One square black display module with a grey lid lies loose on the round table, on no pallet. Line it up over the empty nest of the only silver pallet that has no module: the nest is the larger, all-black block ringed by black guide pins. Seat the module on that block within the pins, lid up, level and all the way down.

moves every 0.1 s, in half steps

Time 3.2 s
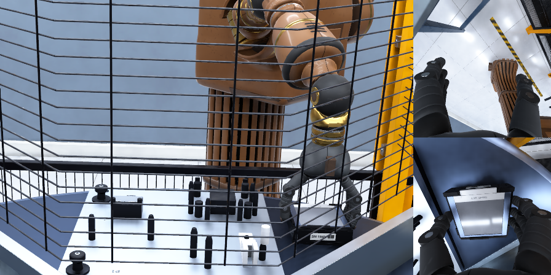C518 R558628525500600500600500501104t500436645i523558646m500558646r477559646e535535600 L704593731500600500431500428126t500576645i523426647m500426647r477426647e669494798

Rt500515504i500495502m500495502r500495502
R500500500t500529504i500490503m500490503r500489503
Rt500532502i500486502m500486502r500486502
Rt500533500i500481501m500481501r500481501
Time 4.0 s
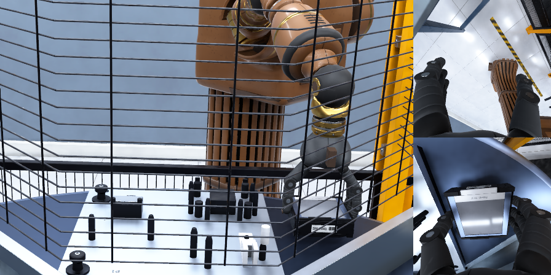C518 R558622525500600500600500501102t500438646i523558647m500558647r477558647e534532601 L704593731500600500431500428126t500576645i523426647m500426647r477426647e669494798

R483406506
R459410512
R435430515
R414460518
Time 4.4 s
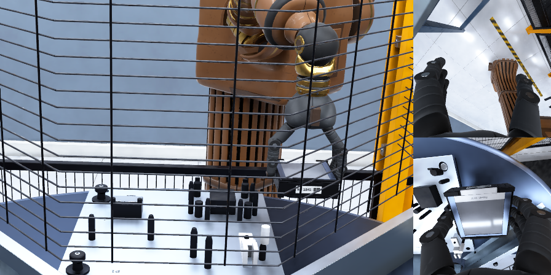C518 R547605527500600500600500501102t500438646i523558647m500558647r477558647e523523605 L705593731500600500430500428126t500576645i523426647m500426647r477426647e669494797

R402484520
R398496522 L498498500
R404498521 L500500502
R416500520
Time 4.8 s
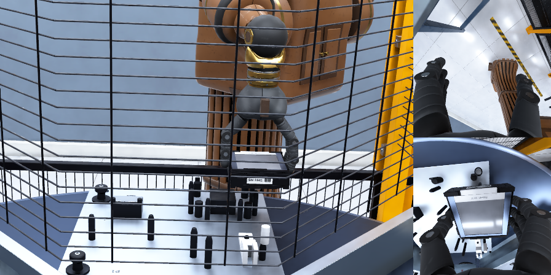C518 R526604531501600500600499501102t500438646i523558647m500558647r477558647e500526610 L704593731500600500431500428126t500576645i523426647m500426647r477426647e669494798

R426502516
R437504513
R453508511
R469510508
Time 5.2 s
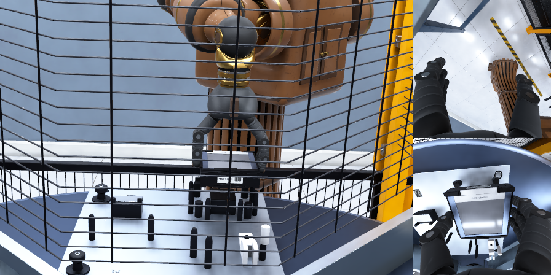C518 R514605534500600500600500501102t500438646i523558647m500558647r477558647e485536614 L704593731500600500431500428126t500576645i523426647m500426647r477426647e669494798

R482508504 L502500500
R494504503
hold
hold
